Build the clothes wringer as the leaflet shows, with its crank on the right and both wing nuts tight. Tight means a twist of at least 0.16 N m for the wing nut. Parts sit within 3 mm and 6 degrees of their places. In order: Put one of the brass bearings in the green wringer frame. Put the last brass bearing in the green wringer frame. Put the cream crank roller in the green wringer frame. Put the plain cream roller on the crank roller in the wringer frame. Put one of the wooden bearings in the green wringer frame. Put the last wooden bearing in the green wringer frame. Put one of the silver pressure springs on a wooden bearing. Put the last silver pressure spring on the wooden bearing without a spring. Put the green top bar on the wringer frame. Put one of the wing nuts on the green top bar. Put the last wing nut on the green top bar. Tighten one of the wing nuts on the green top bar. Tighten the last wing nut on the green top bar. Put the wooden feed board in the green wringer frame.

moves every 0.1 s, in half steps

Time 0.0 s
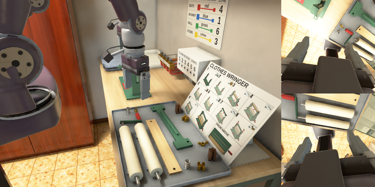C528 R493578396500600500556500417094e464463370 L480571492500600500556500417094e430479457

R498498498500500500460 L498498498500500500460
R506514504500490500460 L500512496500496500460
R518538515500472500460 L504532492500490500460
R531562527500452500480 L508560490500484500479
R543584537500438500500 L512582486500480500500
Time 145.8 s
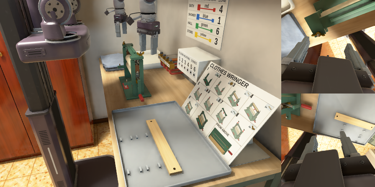C528 R507561460499600501565501424060e464451447 L466565576500600500467500405094e436449554

R512556412498452498500
R512572418498450500500
R512578422498450500500 L498498500500500500500
R510578422500452498500
R510578422500450498500
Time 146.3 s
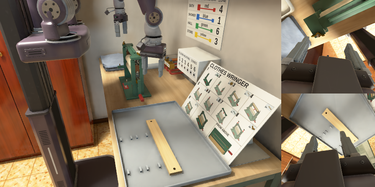C528 R511582436499600501593502464060e476462437 L466565576500600500462500408094e435448553

R510580420498450498500
R508580422498450498500
R510578424498452498500
R512578422498452498500
R508570430500456498500
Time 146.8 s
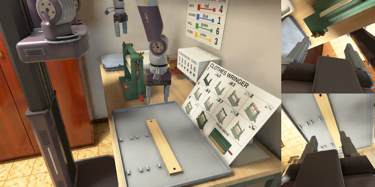C528 R514603416498600501600502508060e486480423 L466565576500600500462500408094e435448553

R506558444500464498500
R503536464498476496500
R500516484
R498502496
hold
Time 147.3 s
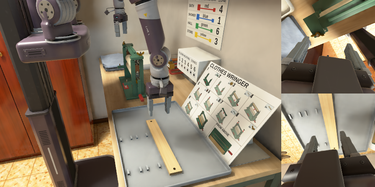C528 R515610409500600500598500522060e488489417 L466565576500600500462500408094e435448553

hold
hold
hold
L498500500
R498500502
hold
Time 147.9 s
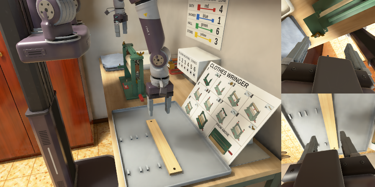C528 R515610409500600500598500522060e488489417 L466565576500600500462500408094e435449554

hold
hold
R500516500
R502538502500498500500
R502560504
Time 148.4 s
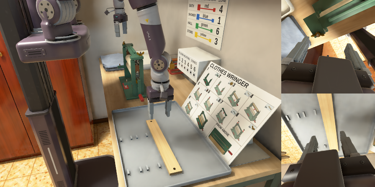C528 R516616410500600500597500523060e490493417 L466565576500600500462500408094e435449554

R504574504
R504582502
R504582502500498498500
R504574502
R502566502
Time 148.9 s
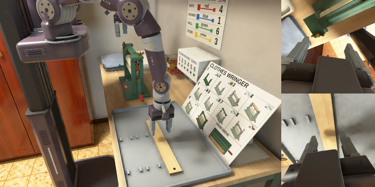C528 R517636410499600500597501524060e493513417 L466565576500600500462500408094e435449553

R500554502
R498544500
R498528500
R498516500
R498508500
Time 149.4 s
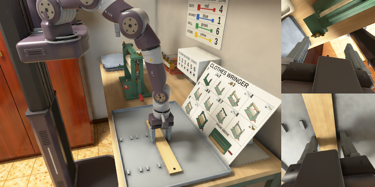C528 R517647411500600500597500524060e493524417 L466565576500600500462500408094e435449553

hold
hold
R498498500500500500460
R498498500500500500460
R498498500500500500460
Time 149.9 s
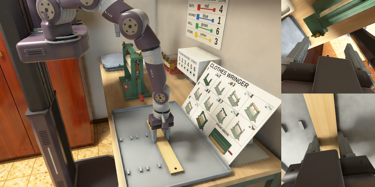C528 R517647411500600500597500524047e493524417 L466565576500600500462500408094e435449553

R498498500500500500490
R498494500500500500490
R498480500500500500490
R498460500
R498440500
R500430500
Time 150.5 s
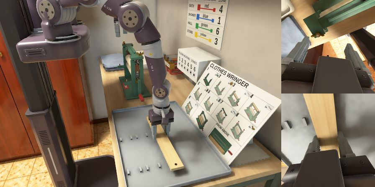C528 R517639410500600500597500524047e493517417 L466565576500600500462500408094e435449553

R498436500
R498452500
R498472500
hold
hold
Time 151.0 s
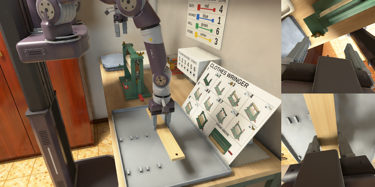C528 R517629410500600500597500524047e493507417 L466565576500600500462500408094e435449554

hold
hold
Re490506504 Le502500500
Re484508506
Re480510507 Le502500504
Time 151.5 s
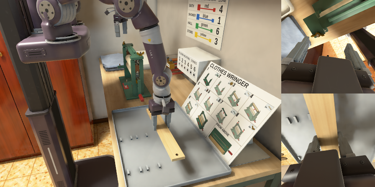C528 R517629410499600500597500524047e491508417 L466565576500600500462500408094e435449553

R496496502e480508509
R484488516e480496515
R469480535e487474524 Le500500502
R454468555500500498500
R438462572
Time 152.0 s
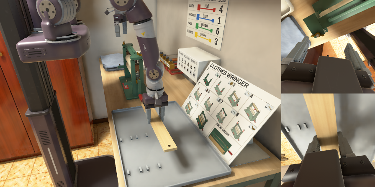C528 R510625419501600500597499524047e486503423 L466565576500600500462500408094e436448554

R432456578 L496498502
R430456580e470450555 Le498500500
R430458578
R430458578502500500500
R432458578e452458561
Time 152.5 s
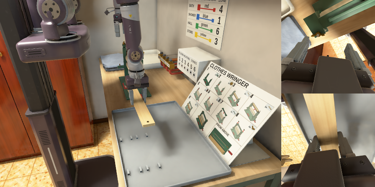C528 R492613441502600500597498523047e478489438 L466565576500600500462500408094e435448554

R434460580e436464560
R436468584500500500500e436474562
R440476588
R449486593
R451494599
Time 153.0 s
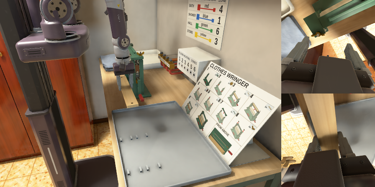C528 R477607464502600499597498523047e462482455 L466565576500600500462500408094e436448554

R451498601502500500500
R451500601e466502571
R451500603e470504571
R455500603
R463500603502500500500
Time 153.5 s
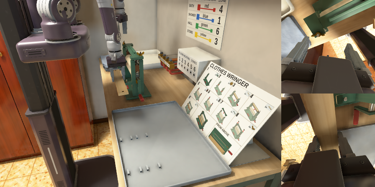C528 R465607492503600499597497523047e451483472 L466565576500600500462500408094e435449553

R477498607
R487498610
R493498612
R497498612502500500500
R499496608
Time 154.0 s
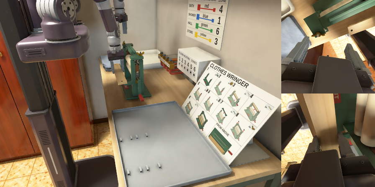C528 R463607521503600499597497522047e446490487 L466565576500600500462500408094e435449553

R499496592
R498498570
R497498540
R498496514
R500496500502502498500
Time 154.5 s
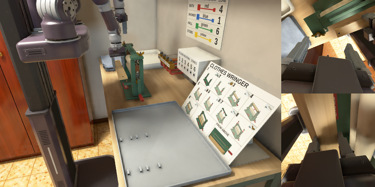C528 R462607534503600500597497522047e445495494 L466565576500600500462500408094e435449553

hold
hold
B500501500
B497508500
B490521501
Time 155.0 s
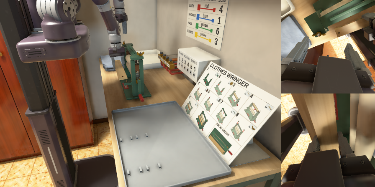C528 R462607536504600501598496522047e444495495 L465565577500600500462500408094e435449555

B484534502
B480541503
B480542503
B483535502
B490522501
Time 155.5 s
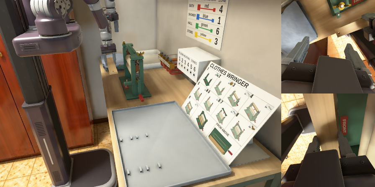C528 R445607556505600500597495523047e431495513 L449565598501600499463499407094e421449572

hold
hold
hold
hold
hold
